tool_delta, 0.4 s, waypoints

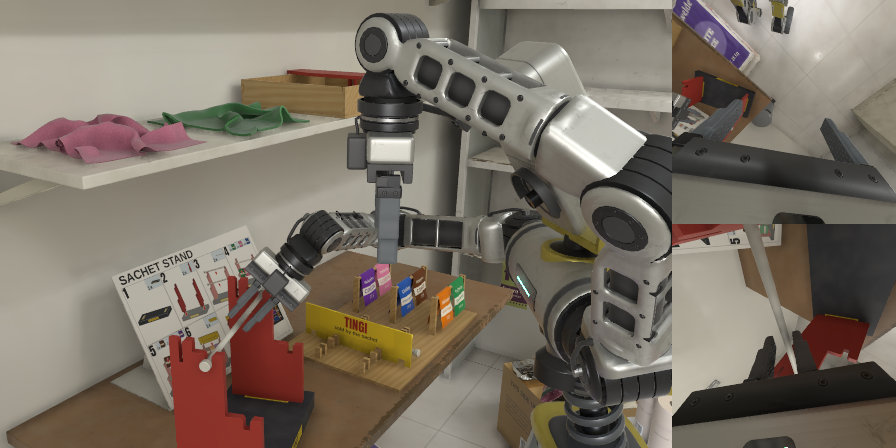R -160 503 1009, -67 73 -13, 74 65 -17, 25. L 59 232 682, 0 100 0, -4 0 -100, 110. Base. Camera 774, 0 31 95, 100 -1 0

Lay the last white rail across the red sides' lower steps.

R536519435498499520500 L501500500 B500500500
